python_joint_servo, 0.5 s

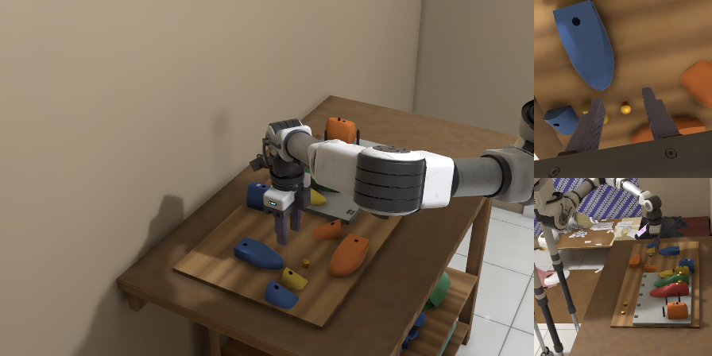R joints -61 107 103 110 78 72 -40, 707 69 84, 0 0 -100, -7 -100 0, 44. Torso joints 631. Base. Camera 199 1065 928, 41 -74 -54, -89 -46 -4
arm.servo_j([-1.070, 1.871, 1.801, 1.917, 1.354, 1.258, -0.706])
arm.gripper.move(0.044)
torso.move(0.631)
base.move(0.000, 0.000, 0.000)

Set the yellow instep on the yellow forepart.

arm.servo_j([-1.196, 1.855, 1.833, 1.930, 1.384, 1.234, -0.594])
